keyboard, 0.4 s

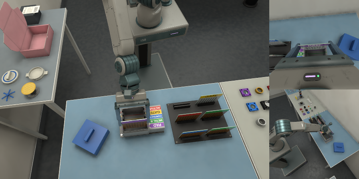R -35 624 200, 7 73 -68, -99 -1 -11, 101. Camera 777, -5 88 48, 100 5 0

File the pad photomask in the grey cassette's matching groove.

> f41 x13
